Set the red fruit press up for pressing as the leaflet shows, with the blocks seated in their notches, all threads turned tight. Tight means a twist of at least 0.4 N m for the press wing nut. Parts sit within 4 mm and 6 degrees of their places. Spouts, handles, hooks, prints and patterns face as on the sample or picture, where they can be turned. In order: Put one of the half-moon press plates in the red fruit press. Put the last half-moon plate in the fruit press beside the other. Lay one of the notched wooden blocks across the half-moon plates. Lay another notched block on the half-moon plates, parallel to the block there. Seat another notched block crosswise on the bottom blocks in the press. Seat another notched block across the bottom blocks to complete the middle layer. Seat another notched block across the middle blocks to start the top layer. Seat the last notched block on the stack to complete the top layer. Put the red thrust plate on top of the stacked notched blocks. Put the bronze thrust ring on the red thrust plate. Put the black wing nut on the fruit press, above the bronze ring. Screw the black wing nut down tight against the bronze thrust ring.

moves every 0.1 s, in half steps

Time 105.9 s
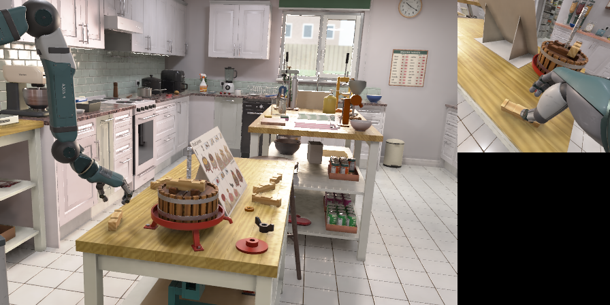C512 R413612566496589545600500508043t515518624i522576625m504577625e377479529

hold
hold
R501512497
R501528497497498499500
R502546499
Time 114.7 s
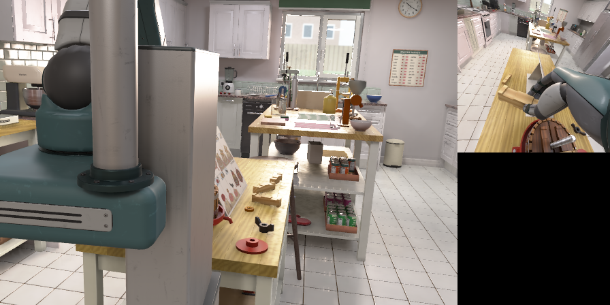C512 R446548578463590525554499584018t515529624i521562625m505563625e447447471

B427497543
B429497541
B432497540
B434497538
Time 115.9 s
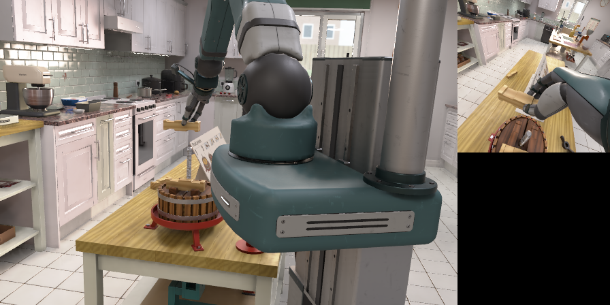C512 R471548570457589512526499597018t515529624i522562625m504563625e505447468

R502500501t502524491 B468499516
B473499514
B478499510
B483500507
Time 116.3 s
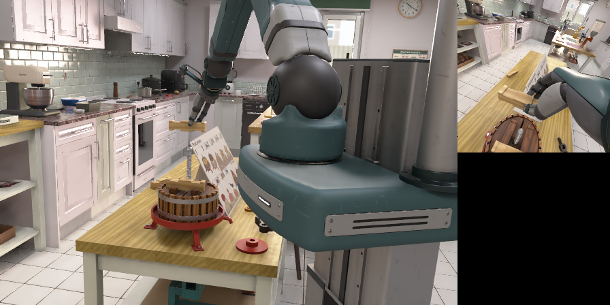C512 R474548570457590510522499598018t515529624i522562625m504563625e515447470

B488500505
B494500504
hold
hold
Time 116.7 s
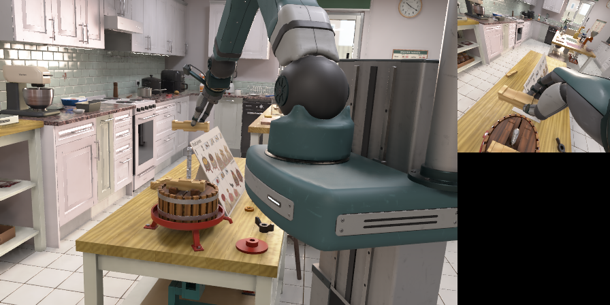C512 R476548570457590510522499598018t515529624i522562625m504563625e517447471

hold
hold
hold
hold
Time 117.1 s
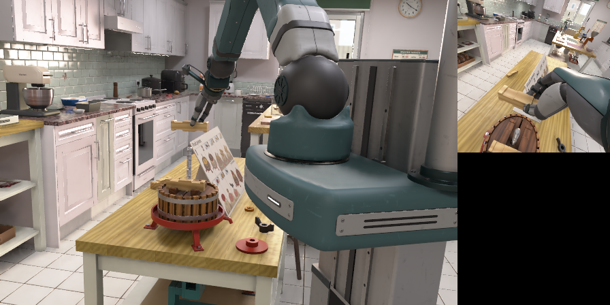C512 R476548570457590510521499598018t515529624i522562625m504563625e517447470

hold
hold
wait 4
R503508499
R504520498
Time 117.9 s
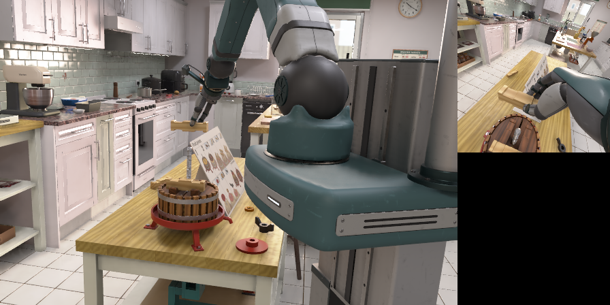C512 R476548570457590510521499598018t515529624i522562625m504563625e517448471

R507536497501500498500
R509552497
R514568497503500499500
R515580496
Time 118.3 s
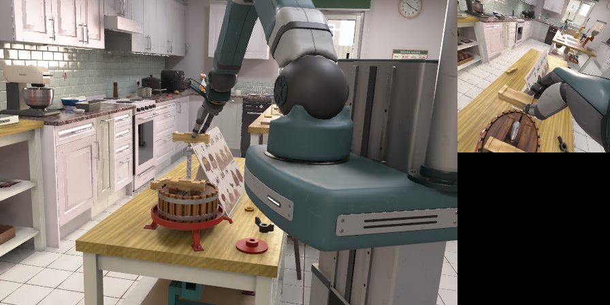C512 R478559569457590511521498598018t515529624i522562625m504563625e516452475

R513584494503500499500
R510582492503500499500
R504574493
R500562493501498498500
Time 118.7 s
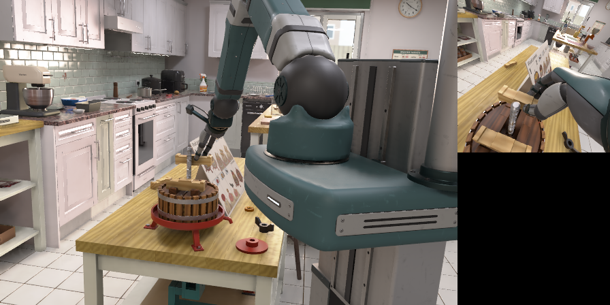C512 R480576568458590512521497598018t515529624i522562625m504563625e515461483

R494546494
R493532493
R493518496502500501500
R497510498
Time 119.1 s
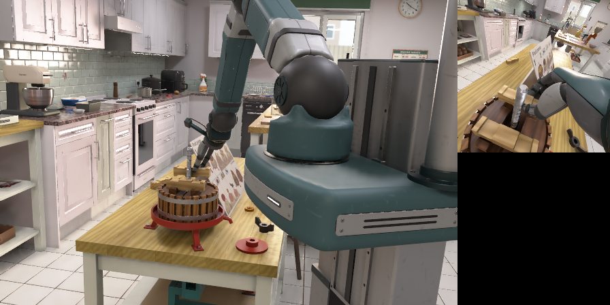C512 R479584567458590512520496598018t515529624i522562625m504563625e513466486

R498504499500500500500
hold
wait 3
R500502500
R500506500
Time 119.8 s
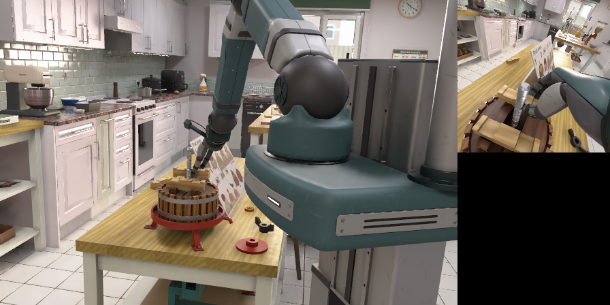C512 R478585567458590512520496598018t515529624i522562625m504563625e513466486

R500510500503500499500
R500512500
R498512499500500500500
R498510499
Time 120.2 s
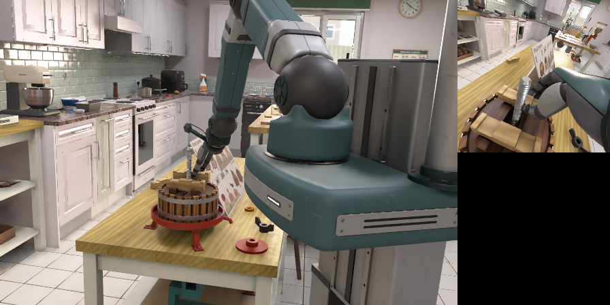C512 R478587567458590513519495598018t515529624i522562625m504563625e512468487

R500510500
R500510500t503524491m500490495
R500512500
R501510498
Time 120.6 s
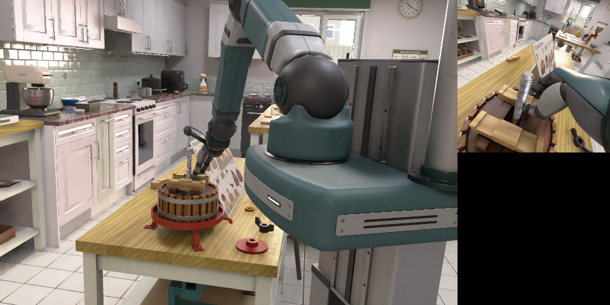C512 R478590567458590513519495598018t515529624i522562625m504562624e512470488

R501508498t503525491
R500506500i498485495
hold
Rt503525491
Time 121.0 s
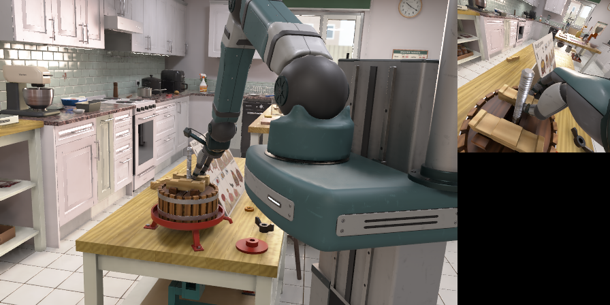C512 R478590567458590513520495598018t515529624i521562625m504562624e512470489

hold
R500500500
hold
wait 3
R500500500
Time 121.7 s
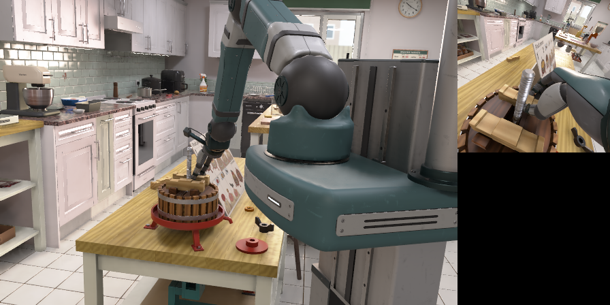C512 R478590567458590513519495598018t515529624i521562625m504562624e512470488

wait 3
Rt501515496i500490497m501494498
Rt500503500i500498500m500499500
Rt500498500i500502500m500502500
Rt500497500i500504500m500504500
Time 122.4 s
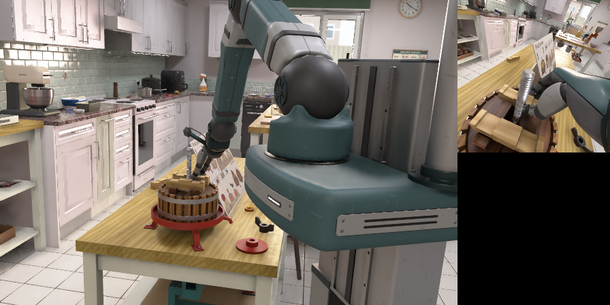C512 R478590567458590513519495598022t515527624i521564626m504564625e512470488

Rt500494500i500508500m500507500
Rt500494500i500508500m500507500
Rt500496500i500505500m500504500
hold
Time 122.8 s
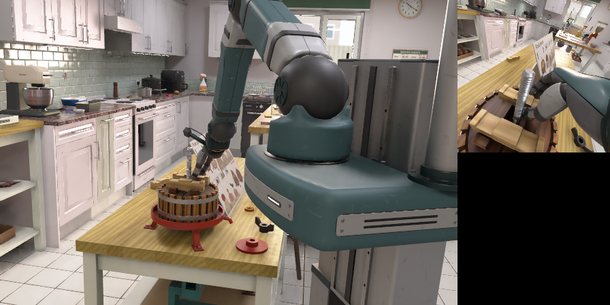C512 R478590567458590513519495598034t515522624i521572626m504571625e512470488

hold
hold
Rt501500501
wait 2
R503500499
R508494498t501499500
R514484497500502500500
R516472491
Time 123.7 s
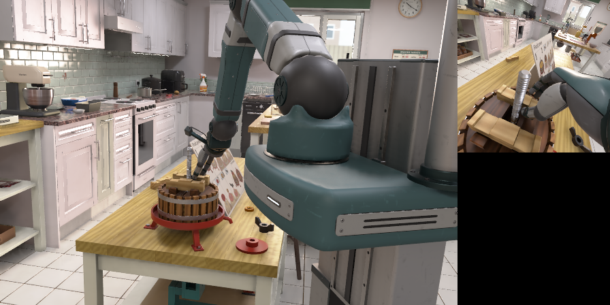C512 R480589567458590513520495598034t515522625i521572626m504571625e513469488

R516464484500502500500
R515460471
R510462453498498499500
R501468433497496498500
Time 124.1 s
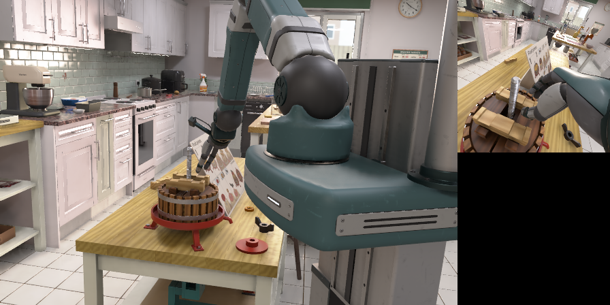C512 R483581561458590513521495598034t515522625i521572626m504571625e515460482

R489478416497492498500
R481488403497490498500t500501500
R478494393497488498500
R474496391497486498500
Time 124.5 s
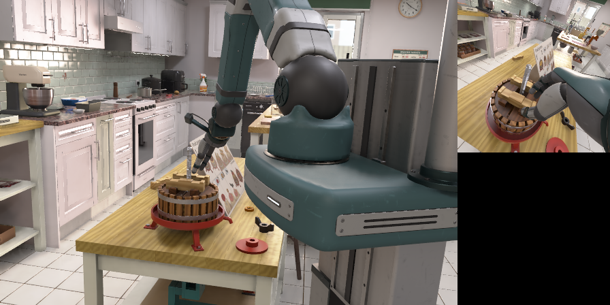C512 R481578544459591509515497599034t515522625i521572626m504571625e514451474

R475496394497486498500
R475496401497486498500
R478498415497488498500
R482498433496490499500
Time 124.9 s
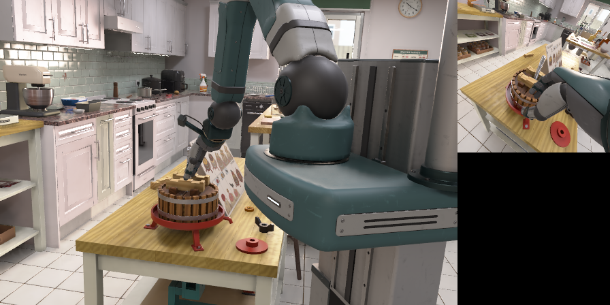C512 R476577520459591503504499600034t516523625i521572626m504571625e511446466

R488500453497492498500
R490498472498494499500
hold
R496500495
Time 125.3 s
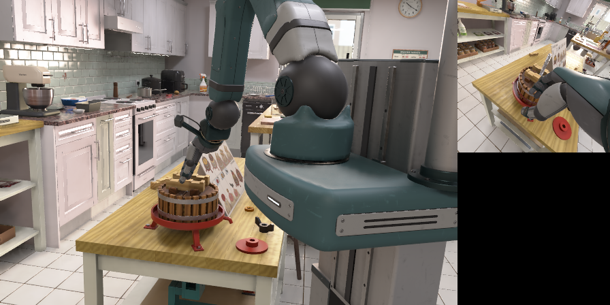C512 R474576513460592500500500600034t516523625i521572626m504571625e510445464

hold
hold
hold
B498500497
B492500489
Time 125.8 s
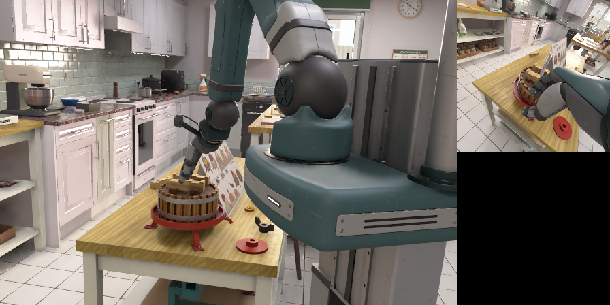C512 R474576513460592500500500600034t516523625i521572626m504571625e510445464

B485500479
B485500478
B492500488
B496500501
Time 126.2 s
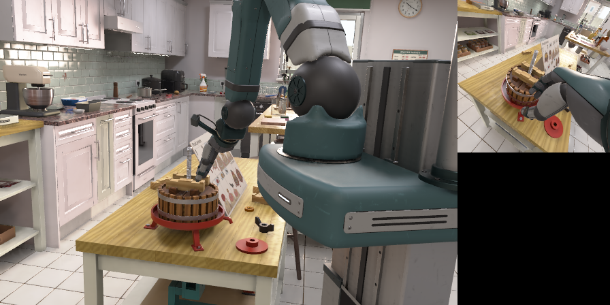C512 R485576518459591502505500600034t516523625i521572626m504571625e517445467

B493500509
B487500513
B482500516
B477500521
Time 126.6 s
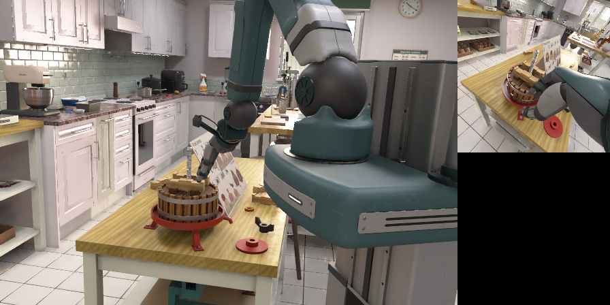C512 R486576517460592501502500600034t516523625i521572626m504571625e520445467

B472499525
B468499529
B464499532
R500500500 B459499536
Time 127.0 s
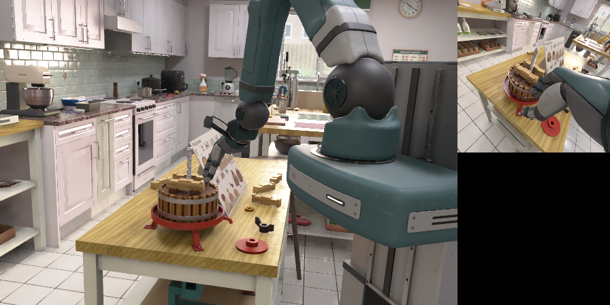C512 R491576514460592497493500600034t516523625i521572626m504571625e530445467

B455498541
B451498544
B447498547
B443497550
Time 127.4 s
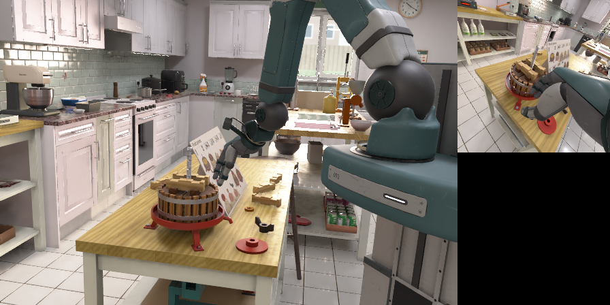C512 R499576511461592492480500598034t516523625i521572626m504571625e544445469

B440497554
B437497555
R500500500 B434497557
B432496561
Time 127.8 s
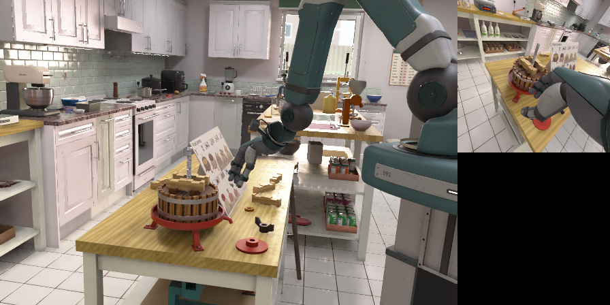C512 R511576509462592486464500593034t516523625i521572626m504571625e562445475

B430496563
B428495564
B426495565
B425495566
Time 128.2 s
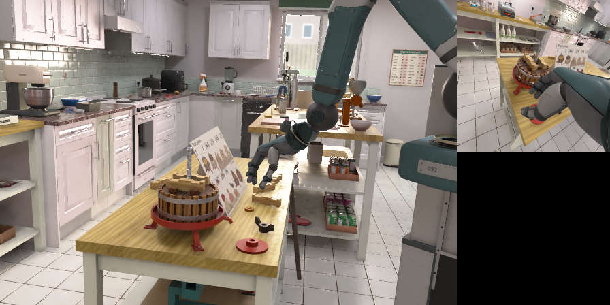C512 R524576508466592479447500585034t516523625i521572626m504571625e581445485

B425495565
B424495567
B423495567
B423495567
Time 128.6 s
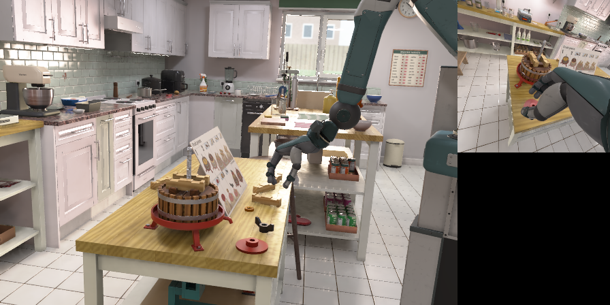C512 R539576511471592472431500572034t516523625i521572626m504571625e599445499

B423495568
B425495567
B426495566
B427495564
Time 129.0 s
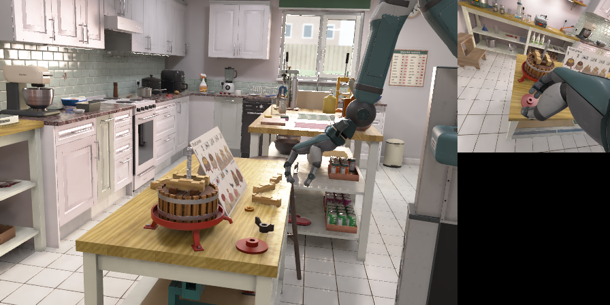C512 R552576516477592467418500557034t516523625i521572626m504571625e613445517

B429495562
B430495560
B433496558
B436496555
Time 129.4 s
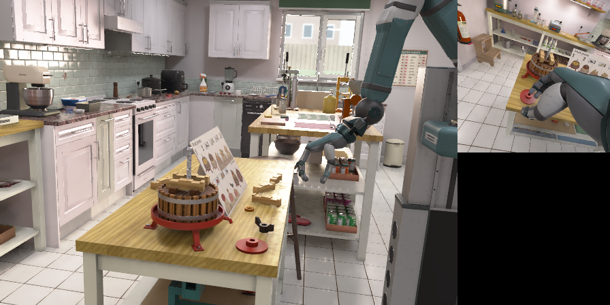C512 R563576523484592463409500541034t516523625i521572626m504571625e623445536

B439496553
B441496550
B445497546
B449497542
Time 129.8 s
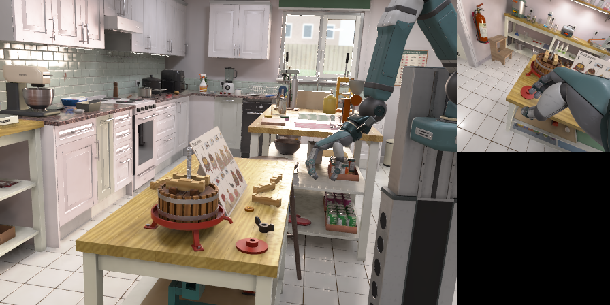C512 R572576531490591461403500525034t516523625i521572626m504571625e629445553

B453498538
B456498534
B461498531
B465499527
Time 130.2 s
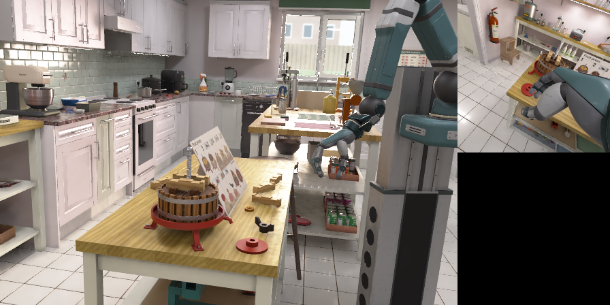C512 R577576537495591460401500514034t516523625i521572626m504571625e631445566

B470499522
R498500499 B474499518
B479499515
R500500500 B484500509
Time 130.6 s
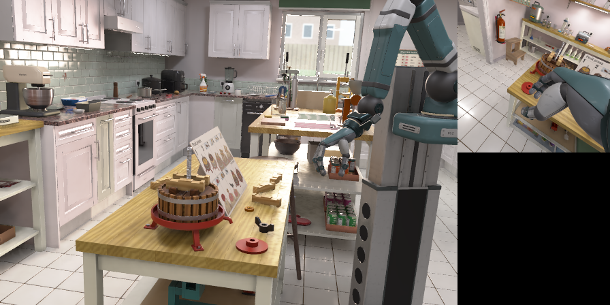C512 R579576542497592460400500507034t516523625i521572626m504571625e631445574

B489500507
B494500505
B497500503
B494500499
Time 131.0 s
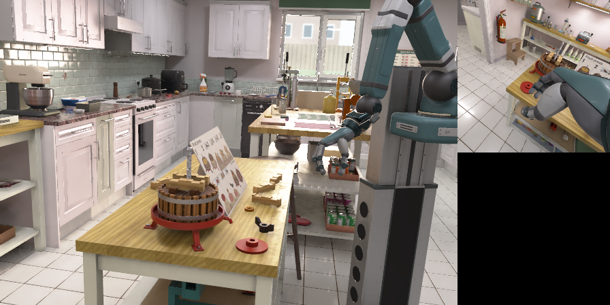C512 R580576544498592460400500506034t516523625i521572626m504571625e631445577

B486500496
B477500492
B469500486
B461501481
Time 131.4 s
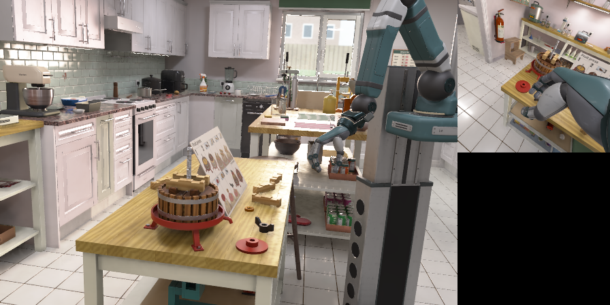C512 R577576554497592460400500507034t516523625i521572626m504571625e629445586

B454501478
R499500502 B447501477
B442502475
B438502473
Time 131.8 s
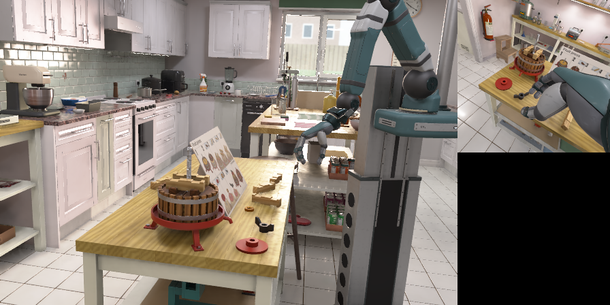C512 R570576581495592460401500513034t516523625i521572626m504571625e623445610

B434502473
B430503473
B428503472
B427503474
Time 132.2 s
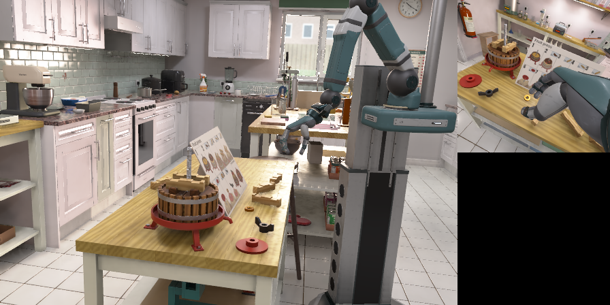C512 R563577613492592461402500519034t516523625i521572626m504571625e618445643

B427503475
B428503475
B430502477
B433502479
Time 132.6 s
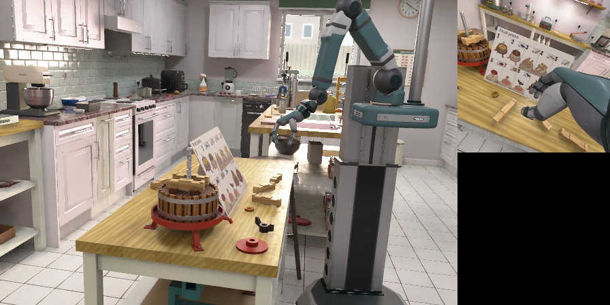C512 R557576657489592461404500528034t516523625i521572626m504571625e615445677

B437502479
B442502480
B447502483
B453501486
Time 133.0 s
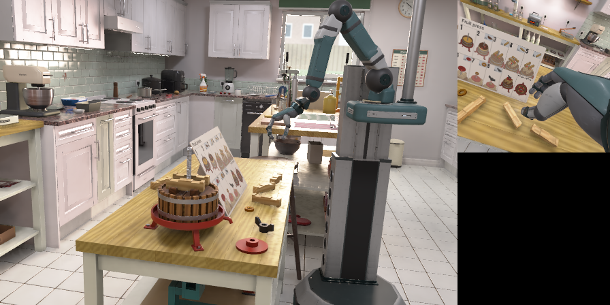C512 R556576686487592462406500533034t516523625i521572626m504571625e614445705

B460501488
B468501490
B475501492
R500500498 B483501496
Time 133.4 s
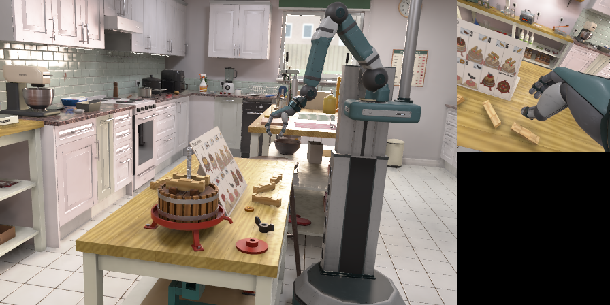C512 R556576707485592462407500537034t516523625i521572626m504571625e615445722

hold
hold
hold
hold
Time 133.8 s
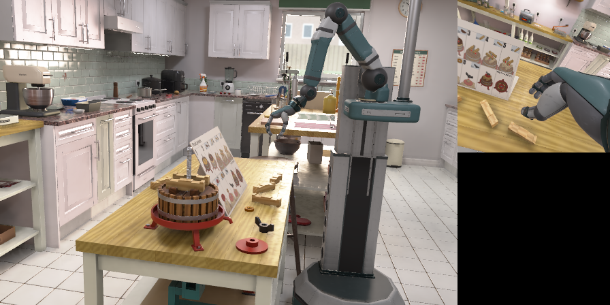C512 R556576708485592463407500537034t516523625i521572626m504571625e615445723

hold
hold
hold
B500500500
